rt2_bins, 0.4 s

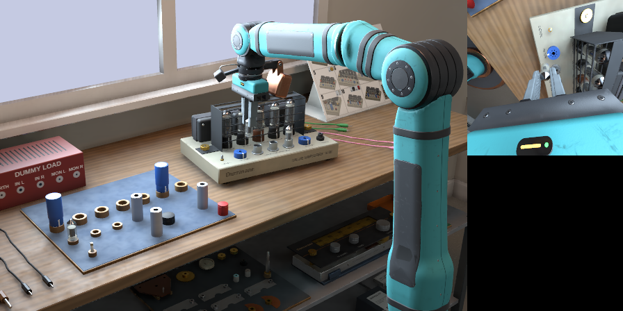R 652 -164 167, 0 1 -100, 95 -32 0, 19. Camera -352 1100 762, 59 -70 -40, -76 -64 1

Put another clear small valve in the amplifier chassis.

0 122 71 111 128 128 123 254
